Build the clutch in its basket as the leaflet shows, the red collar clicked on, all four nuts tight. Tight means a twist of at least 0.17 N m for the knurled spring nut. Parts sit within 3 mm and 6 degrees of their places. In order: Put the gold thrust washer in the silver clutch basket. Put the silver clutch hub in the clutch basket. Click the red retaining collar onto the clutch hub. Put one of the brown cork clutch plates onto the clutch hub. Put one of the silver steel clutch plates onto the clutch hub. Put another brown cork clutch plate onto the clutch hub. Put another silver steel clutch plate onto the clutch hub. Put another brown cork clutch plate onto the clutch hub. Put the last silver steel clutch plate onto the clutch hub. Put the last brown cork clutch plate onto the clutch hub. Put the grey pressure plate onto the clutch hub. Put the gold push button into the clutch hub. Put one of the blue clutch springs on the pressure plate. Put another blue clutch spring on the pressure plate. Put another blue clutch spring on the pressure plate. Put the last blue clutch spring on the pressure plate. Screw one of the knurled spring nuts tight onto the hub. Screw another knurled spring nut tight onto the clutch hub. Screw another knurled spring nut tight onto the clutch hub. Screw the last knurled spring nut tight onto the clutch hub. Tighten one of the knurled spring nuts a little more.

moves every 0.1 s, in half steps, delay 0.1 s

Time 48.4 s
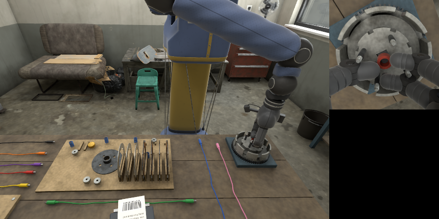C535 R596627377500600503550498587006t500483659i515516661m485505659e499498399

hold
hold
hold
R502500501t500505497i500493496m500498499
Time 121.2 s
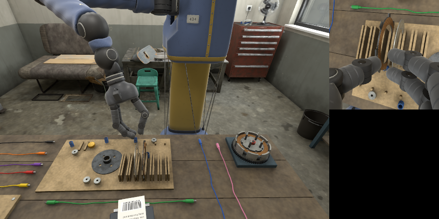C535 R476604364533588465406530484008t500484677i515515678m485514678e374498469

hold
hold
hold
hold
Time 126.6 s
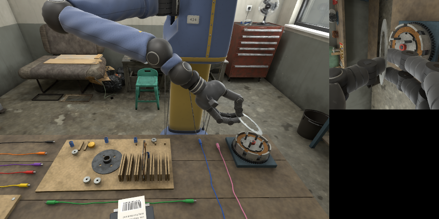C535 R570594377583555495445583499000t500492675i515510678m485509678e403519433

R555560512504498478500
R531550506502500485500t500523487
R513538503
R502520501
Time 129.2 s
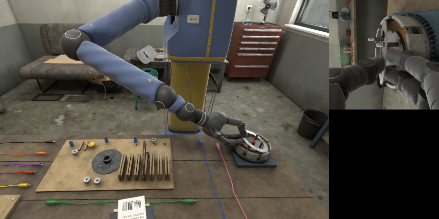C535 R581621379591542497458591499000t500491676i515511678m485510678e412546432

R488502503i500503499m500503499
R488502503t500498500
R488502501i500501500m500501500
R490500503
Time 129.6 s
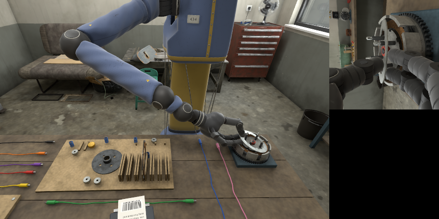C535 R579621379591542497458591499004t500488675i515514677m485514678e410546433

R490502503
R490504503i500499500
R488518501t500499500
R486528502t500498500
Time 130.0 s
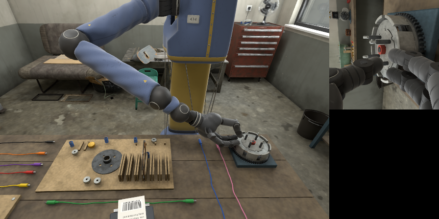C535 R576622379591542497458591499005t500487676i515515677m485514678e408546434

R488518503t500498501i500501501m500502501
R493502504t500498501
hold
hold
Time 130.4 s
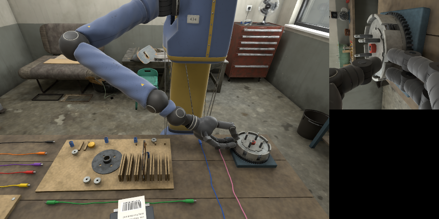C535 R573626379591541497459591499006t500485676i515514678m485514678e407547436

Rt500499500
hold
R498494501t500499500i500501500m500501500
R485480500499500504500
R471464500498500509500
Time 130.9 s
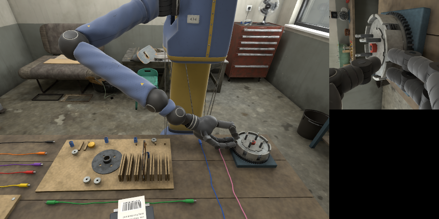C535 R573625379591541497458591499008t500484676i515514678m485514678e407547436

R447454496496502518500
R426450493493504527500e457416518
R413452492490506534500e461404517
R409454491490506540500
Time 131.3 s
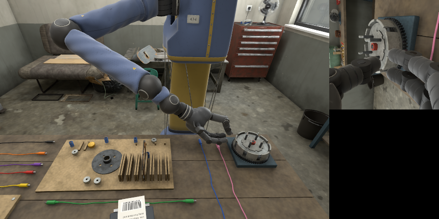C535 R561617377585552493447585497009t500484676i515515678m485515678e400534439

R409460491489506544500
R408462489490506548500
R406464490489508551500
R406468490489508551500e509408494
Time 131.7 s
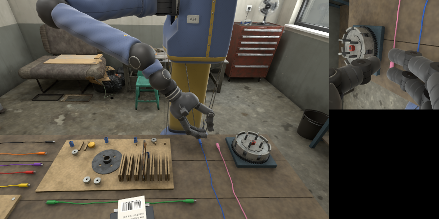C535 R539609375564575484424564494009t500484676i515515678m485515678e394514442

R406468490489508551500
R408470487489508551500
R406476488489508551500
R405478486491508550500e532436479
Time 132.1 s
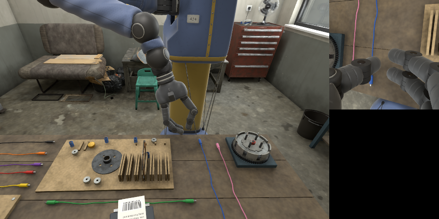C535 R517603371533590473406533494009t500484676i515515678m485515678e395496442

R405480486490508546500e532444481
R410484487490508542500e525460485
R418492487492506533500e516474491
R432500485495504526500
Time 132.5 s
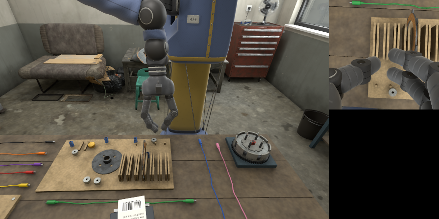C535 R495600368501593464400501498009t500484676i515515678m485515678e400485439

R457510487
R482516488500502508500
R494512493
hold
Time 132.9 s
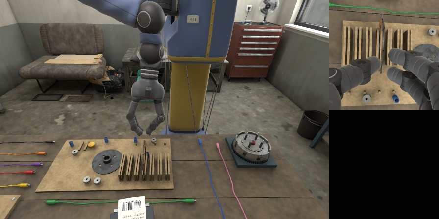C535 R484602364490592462401489500009t500484676i515515678m485515678e401484438

hold
hold
R503510497
R506524492
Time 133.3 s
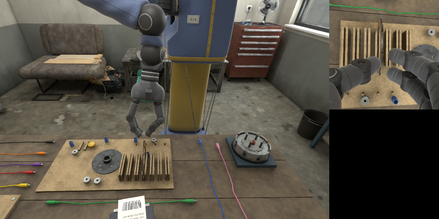C535 R484603364489592462401488501009t500484676i515515678m485515678e402484438

R506530490
R504524491
R505516495
R503514497
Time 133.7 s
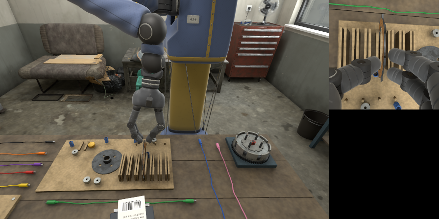C535 R484609361489592462401488501009t500484676i515515678m485515678e403488436

R501512496
R501510496
R503506497
hold
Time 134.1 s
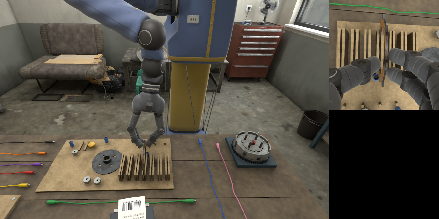C535 R484612360489592462401488501009t500484676i515515678m485515678e404490435

hold
R501496504
hold
hold
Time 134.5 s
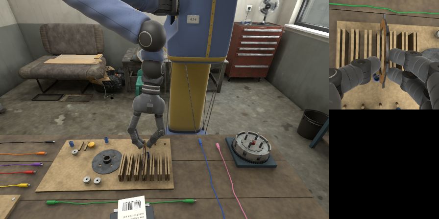C535 R484613360489592462401488501009t500484676i515515678m485515678e404490434

R501496502t500505500i500495500m500495500
R499496502
Rt500505500i500495500m500495500
Rt500505500i500495500m500495500
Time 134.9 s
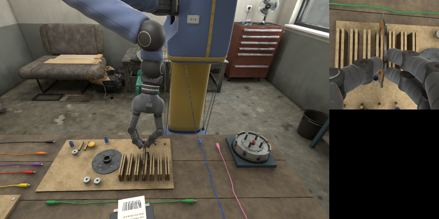C535 R484613360489592462401488501002t500487677i515512678m485512678e403490435

Rt500505498i500496498m500496498
Rt500515492i500488494m500488494
Rt500525486i500481490m500481490
R502496501t500526485i500479490m500480490
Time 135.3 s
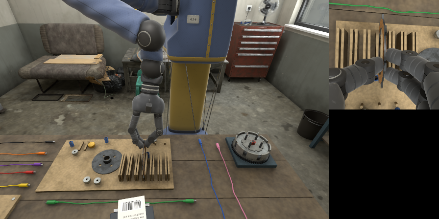C535 R484613360489592462401488501000t500489676i515510678m485510678e403490435

R502486506t500526485i500479490m500479490
R503476510e494486508
R503470510
R502466506
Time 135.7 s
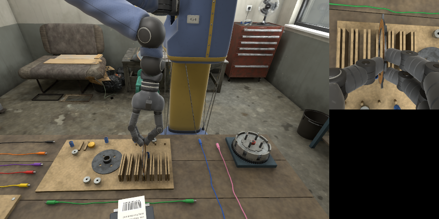C535 R484610361489592462401488501000t500490676i515509678m485509677e403489436

R501460504502500499500
R502452501
R502440501
R509434504
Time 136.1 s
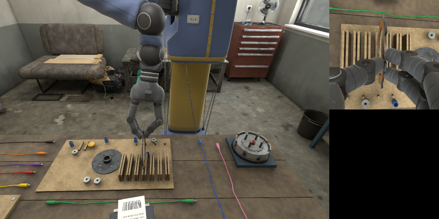C535 R484601361490592462401489500000t500490676i515509678m485509677e402484437

R537442509501500498500e515468496
R570460512502500493500e526476483
R591476515504498484500e520498482
R600490517507494473500e500518494
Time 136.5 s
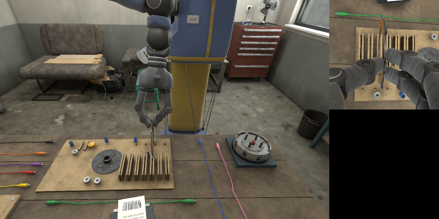C535 R494590363494593463400493500000t500490676i515509678m485509677e405477437

R600498519510492466500
R598502517512492461500
R598506517513492457500
R600508517512492453500e470566512
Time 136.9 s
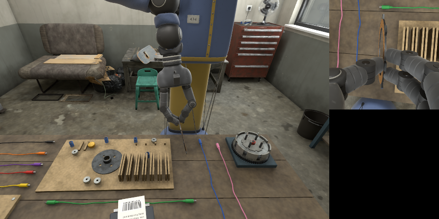C535 R517591367519594472402518496000t500490676i515509678m485509677e406482435

R600510517512490451500e467574515
R600514517512490451500e472584512
R597516515514492451500e479590508
R597518515514492451500e483594505
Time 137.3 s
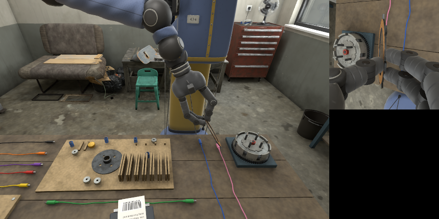C535 R540593371551584484414551494000t500490676i515509678m485509677e402496435

R597522515512492451500e494598502
R600524517510492454500e507602494
R598526517510492458500e516604491
R594530518510494460500e522598490
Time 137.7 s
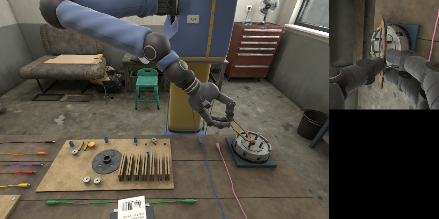C535 R562598375577564495436576496000t500490676i515509678m485509677e403515434

R583532515508496467500e525588491
R568532513504496476500
R543532507502498485500
R520528505
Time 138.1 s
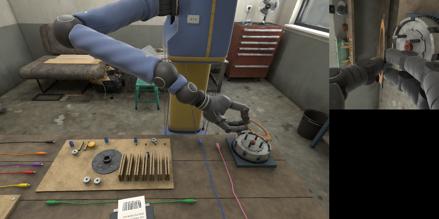C535 R579604378588547502453588498000t500490676i515509678m485509677e409533430

R507516502
R503504503499502498500
hold
hold
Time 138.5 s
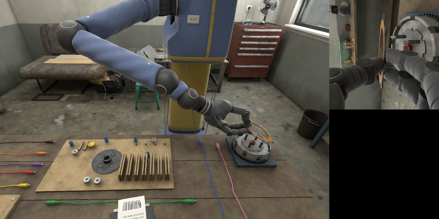C535 R580607379589545502455589499000t500490676i515509678m485509677e411537430

R502506499499500496500
R500514500500502492500
R501522502499504490500
R501528504499502490500
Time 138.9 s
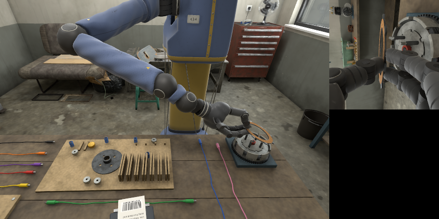C535 R580609378591542501458591499000t500490676i515509678m485509677e410540431

R501530502
R501530502499502498500
R502526501
R503522503
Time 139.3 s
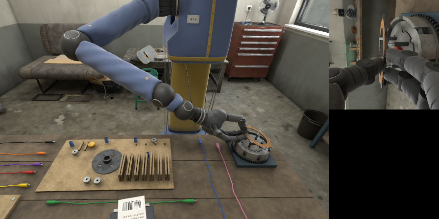C535 R580616378592538500462592500000t500490676i515509678m485509677e410547433

R502516501
R502512501
R502510501
R501510502
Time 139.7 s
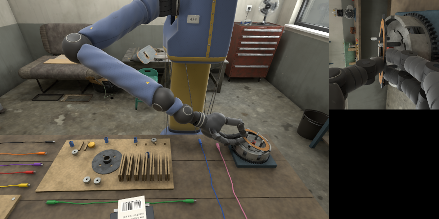C535 R580620378592538499462592500000t500490676i515509678m485509677e411549433

R501506502
hold
hold
R502496501t500513494i500489496m500490496
R502492501t500501500i500499500m500499500
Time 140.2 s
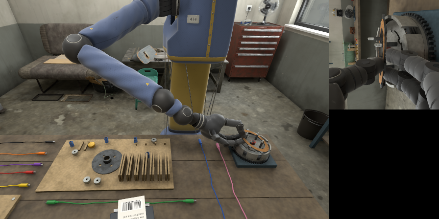C535 R580621378592538499462592499000t500490676i515509678m485509677e411550434

R499494502t500498500i500501500m500501500
R490498503t500498500i500502500m500502500
R488502503t500498499i500503499m500502499
R488504501e493494504
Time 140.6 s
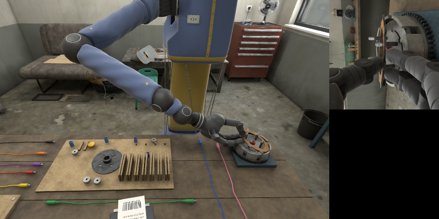C535 R579621378592538499462592500002t500487677i515511678m485511678e410550434

R488504501
R490502501m500501500
R490502503
R490506503
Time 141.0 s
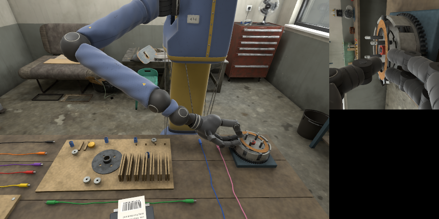C535 R576622378592538499462592500005t500486676i515514677m485513677e409549435

R488518503t500499500m500501500
R484526502t500499501m500501501
R476506502t500499501i500501501m500501501
R465480501501500502500t500499501
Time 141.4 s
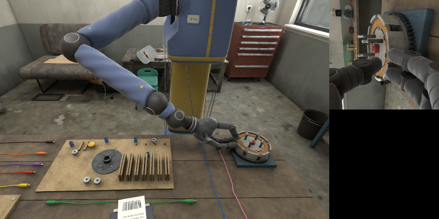C535 R573626378592538499462592500006t500485676i515513677m485513677e407550437

R444470498504502507500
R422474496507506512500
R407480494509510516500
R401484493511510520500e451440534
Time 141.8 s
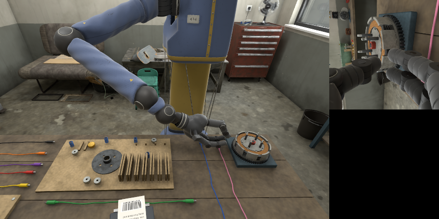C535 R560622377590543498457590503008t500484677i515515678m485514678e399543442

R398486492514512523500
R400486491514512527500
R400490491514512529500
R400490489515514531500
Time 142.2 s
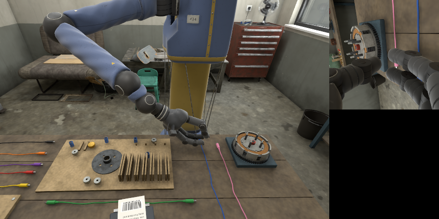C535 R537620375582557494444581516008t500484677i515515678m485514678e389531450

R400492489513514534500
R400492489513514534500e490444503
R402494489514514536500e498446499
R402496489512514536500e501450496
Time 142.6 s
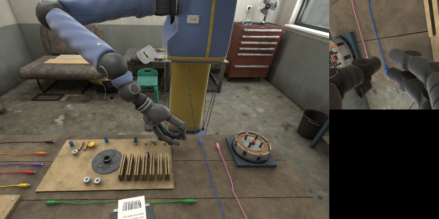C535 R514619372566575493430564530007t500484677i515515678m485514678e384519454

R402496489512512536500e505452488
R400498491512512538500e514456484
R402498489510510539500e515460479
R402502489508510537500e516468481
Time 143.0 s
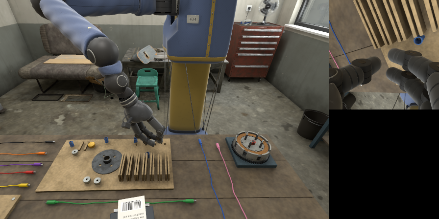C535 R491619370543590494419542542007t500484677i515515678m485514678e384509453

R402502491507508535500e516470481
R402502489507508533500e519472478
R401506487506506531500e519478478
R406512490506506529500e516490481
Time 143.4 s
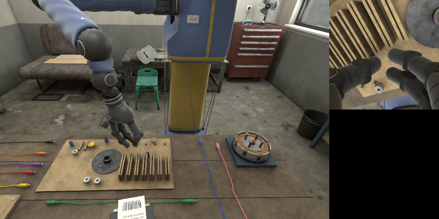C535 R468620367520598497415519550007t500484677i515515678m485514678e386502451

R417514491505504526500e516494481
R431514491503502520500e511496487
R457520495501502512500
R481522497
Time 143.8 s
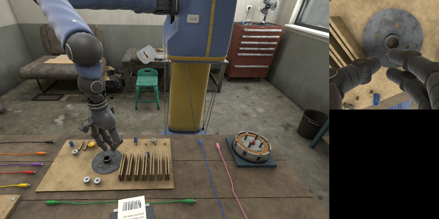C535 R448624365503600500415502553007t500484677i515515678m485514678e388500449

R494514502499500504500
hold
hold
hold
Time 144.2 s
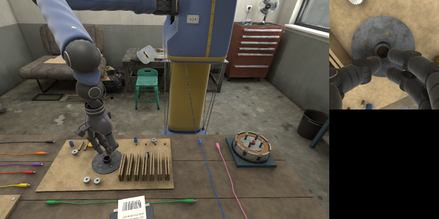C535 R445628364500600500415500553007t500484677i515515678m485514678e389501448

R504506501t500496500i500503500m500504500
R504514499t500488500i500512500m500512500
R504518499t500485500i500515500m500515500
R502518501
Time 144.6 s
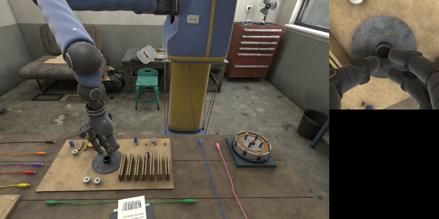C535 R446630364500600500415500553015t500480677i515518678m485518678e389502447

R501518504
R501516504
R502516501
R502514501
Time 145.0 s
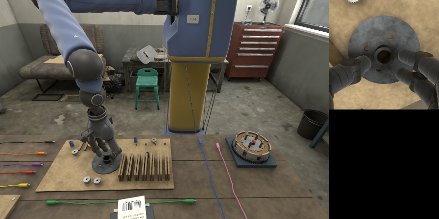C535 R446634364500600500415500553038t500469677i515530678m485529678e390505447

R502508501
hold
hold
hold
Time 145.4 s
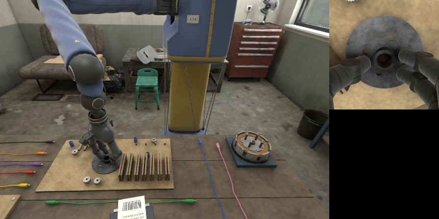C535 R446637364500600500415500553038t500469677i515530678m485529678e390506446

hold
R501498502t500505500i500495500m500495500
R501500502t500506500i500494500m500494500
Rt500506500i500494500
Rt500506500i500494500m500494500
Rt500501500i500494500m500494500
